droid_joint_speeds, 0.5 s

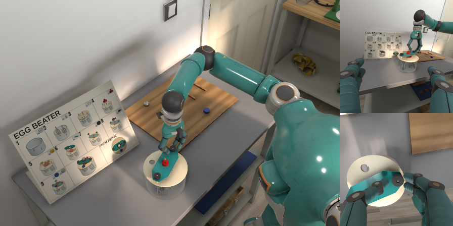R joints 99 69 -65 110 -80 95 30, 454 -199 142, 0 0 -100, -84 -55 0, 30, tips 0 -24 146, 12 23 147, -12 23 147. L joints 24 41 18 117 -69 66 -135, 453 196 197, 36 -93 -7, -93 -37 0, 126, tips 0 75 145, 12 -74 147, -12 -74 147. Torso joints 448. Base. Camera 574 609 1170, -9 -69 -72, -99 14 0

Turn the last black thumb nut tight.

[-0.09, -0.03, 0.10, 0.02, -0.04, 0.05, -2.01, 0.76, 0.000, 0.000, 0.000, 0.000, 0.000, 0.000, 0.000, 0.000, 0.000, -0.01, -0.01, -0.01, -0.01, 0.00, 0.00, -0.01, 0.00, 0.000, 0.000, 0.000, 0.000, 0.000, 0.000, 0.000, 0.000, 0.000, 0.003, 0.000, 0.000, 0.000]
